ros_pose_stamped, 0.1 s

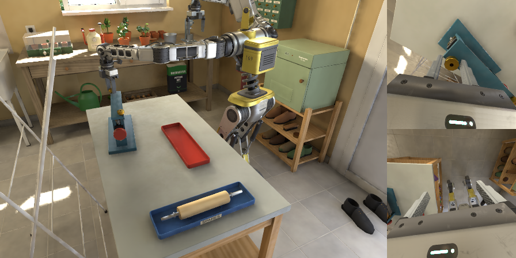R 436 31 412, 0 0 -100, 0 -100 0, 110. L 352 689 198, 0 0 -100, -99 -10 0, 42. Base. Camera -916 1178 720, 66 -55 -51, -64 -77 0
right_pose: {position: {x: 0.4362, y: 0.0311, z: 0.4123}, orientation: {x: -1.000, y: 0.001, z: -0.001, w: 0.000}}
right_gripper: {position: 0.1100}
left_pose: {position: {x: 0.3516, y: 0.6892, z: 0.1984}, orientation: {x: 0.742, y: -0.671, z: 0.002, w: 0.000}}
left_gripper: {position: 0.0419}
base: {forward: 0.0000, left: 0.0000, turn_left: 0.000}

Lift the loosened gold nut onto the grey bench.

right_pose: {position: {x: 0.4362, y: 0.0314, z: 0.4124}, orientation: {x: -1.000, y: 0.001, z: -0.001, w: 0.000}}
left_pose: {position: {x: 0.3516, y: 0.6892, z: 0.1974}, orientation: {x: 0.572, y: -0.820, z: 0.002, w: 0.001}}
left_gripper: {position: 0.0019}
